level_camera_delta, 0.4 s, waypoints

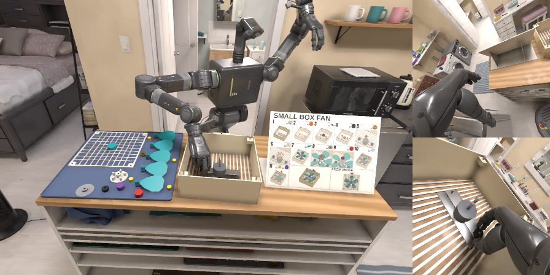R 3 604 703, 0 100 -1, 38 -1 -92, 30, tips 15 24 124, 23 69 125, 6 69 125, -10 41 65, -22 40 59. L 500 198 1159, 0 100 0, -40 0 92, 96, tips 15 12 123, 21 -106 124, 4 -106 125, -13 -107 122, -28 -104 102. Base. Camera 640, 2 55 84, 100 -3 0

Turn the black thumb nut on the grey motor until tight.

R500500500500501500496t500503500i500496500m500496500r500501499l501500501 L500500501500500500500 B500500500
